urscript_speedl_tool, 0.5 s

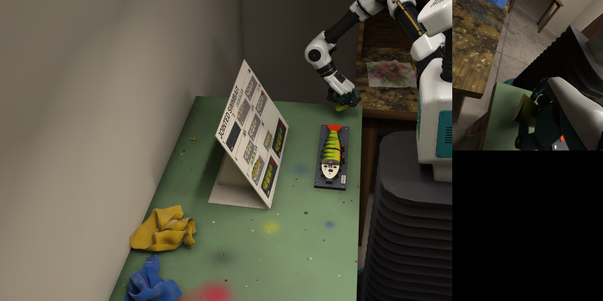R 352 1186 1703, 0 100 0, 84 0 -54, 28, tips 16 18 107, 16 77 108, 6 45 62, -10 43 56, -22 42 51. Base. Camera 1226, -3 63 78, 100 5 0

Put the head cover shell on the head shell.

speedl(in_tool([-0.054, 0.024, -0.063, 0.03, -0.01, 0.18]), a=5)
rq_move(222)
set_thumb([0.000, 0.000, 0.000])
set_index([0.000, 0.000, 0.000])
set_middle([0.000, 0.000, 0.000])
set_ring([0.000, 0.000, 0.000])
set_little([0.000, 0.000, 0.000])
set_base([0.000, 0.000, 0.000])
